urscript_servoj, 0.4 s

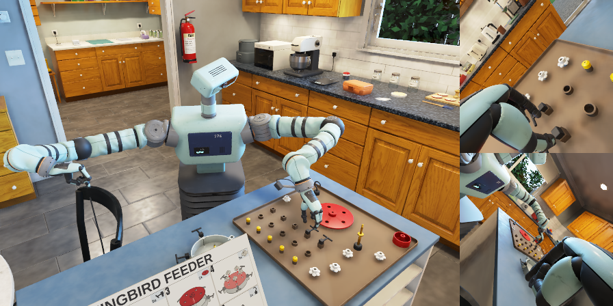R joints 57 83 -15 65 -87 135 56, 480 -411 201, 0 43 -91, -1 91 43, 0, tips 18 37 67, 15 40 105, 5 37 63. L joints 96 81 -80 111 89 -92 115, 578 313 66, 0 0 -100, -86 -51 0, 18, tips 13 -18 105, 13 -60 106, 5 -37 62. Torso joints 158. Base. Camera 1383 -22 752, -89 8 -45, 9 100 -1
servoj([0.9932, 1.4471, -0.2637, 1.1410, -1.5222, 2.3603, 0.9779]) # right
rq_move(255) # right
set_thumb([0.018, 0.037, 0.067]) # right
set_index([0.015, 0.040, 0.105]) # right
set_middle([0.005, 0.037, 0.063]) # right
servoj([1.6767, 1.4146, -1.4041, 1.9296, 1.5511, -1.6115, 2.0070]) # left
rq_move(199) # left
set_thumb([0.013, -0.018, 0.105]) # left
set_index([0.013, -0.060, 0.106]) # left
set_middle([0.005, -0.037, 0.062]) # left
set_torso([0.158])
set_base([0.000, 0.000, 0.0000])

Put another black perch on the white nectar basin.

servoj([1.6274, 1.4064, -1.4124, 1.9417, 1.4766, -1.5686, 2.0319]) # left
rq_move(228) # left
set_thumb([0.013, -0.024, 0.104]) # left
set_index([0.013, -0.056, 0.105]) # left
set_base([0.000, 0.000, -0.0002])
